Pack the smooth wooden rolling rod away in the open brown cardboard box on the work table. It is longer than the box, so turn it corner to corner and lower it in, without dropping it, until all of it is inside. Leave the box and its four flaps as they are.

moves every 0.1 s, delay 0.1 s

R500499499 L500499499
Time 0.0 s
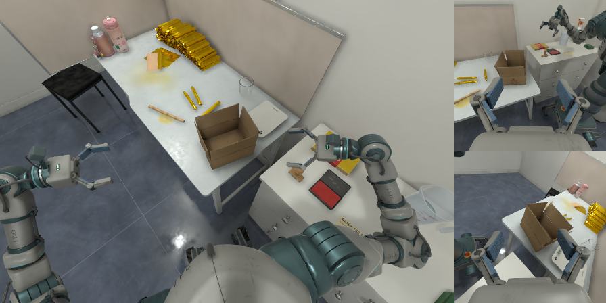C560 R545629331410536524510464593096e627657262 L415622314591521535535503406096e371659232

B501502497
B503508490
B506517480
B509526470
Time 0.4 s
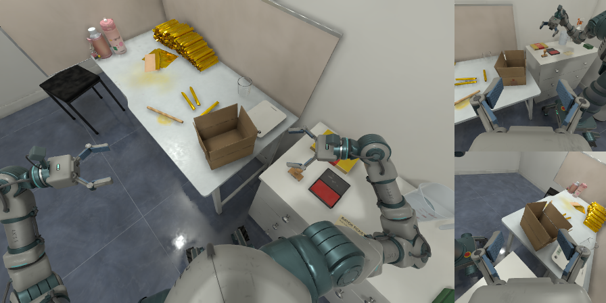C560 R544629331410536524511464593096e626657263 L414622314591521535535503406096e370659231

B512534461
B515540452
R496497498 B517546444
L499499499 B520551437
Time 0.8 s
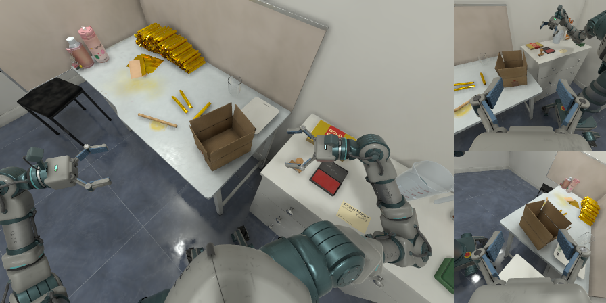C560 R543629331410536524510464593096e627656265 L413622314591521535535503406096e372659228

B522555431
B524559427
B525562423
B526564421
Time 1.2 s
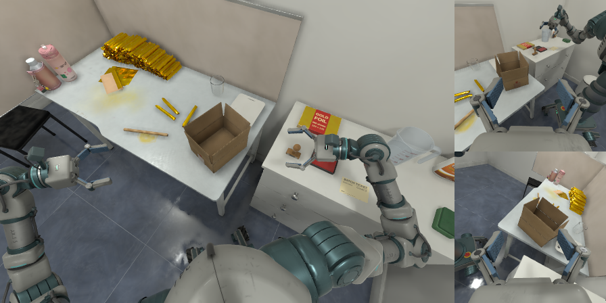C560 R544629331410536524510464593096e629656266 L414622314591521535535503406096e374659228

B527565421
B526564422
B526563423
B524560427
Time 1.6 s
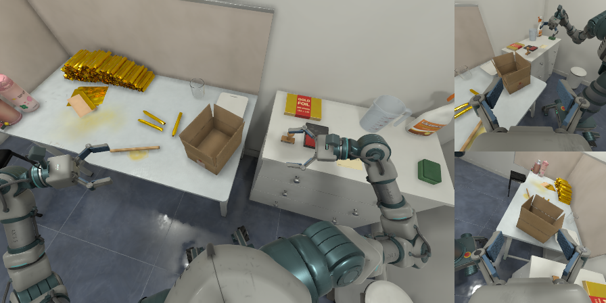C560 R545629331410536524510464593096e628657262 L415622314591521535535503406096e372659233

B522556431
B520551437
B518546444
B515539452
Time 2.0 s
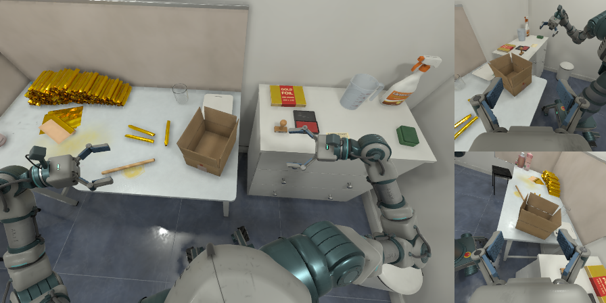C560 R546629332410536524510464593096e630657265 L416622314591521535535503406096e375659230

B512532460
B510525469
B506517480
B503509490
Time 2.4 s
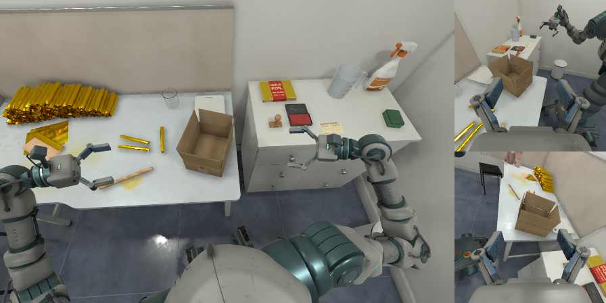C560 R546629332410536524510464593096e630657263 L416622314591521535535503406096e374659232

hold
hold
hold
hold
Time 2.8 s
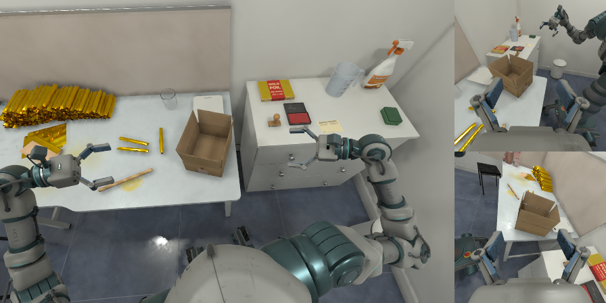C560 R546629332410536524510464593096e628657262 L416622314591521535535503406096e372659233

hold
hold
hold
hold
